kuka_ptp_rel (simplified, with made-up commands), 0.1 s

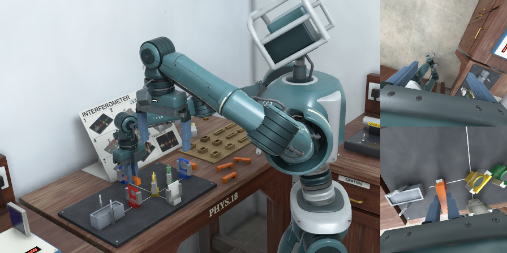R joints 74 14 -71 58 -112 94 77, 583 -100 974, 0 -1 -100, -59 -81 1, 15. L joints 160 61 -127 94 -58 115 -89, 360 378 1329, 0 1 -100, 89 -46 0, 110. Torso joints 475. Base. Camera 137 1479 1824, 13 -91 -38, -99 -12 -7

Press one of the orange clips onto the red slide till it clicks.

R: PTP_REL {A1 0.04, A2 -0.32, A3 -0.05, A4 -0.43, A5 -0.05, A6 -0.09, A7 -0.08}
R: GRIP(0.0)
L: PTP_REL {A1 -0.03, A2 0.03, A3 -0.02, A4 -0.05, A5 -0.04, A6 0.00, A7 -0.08}
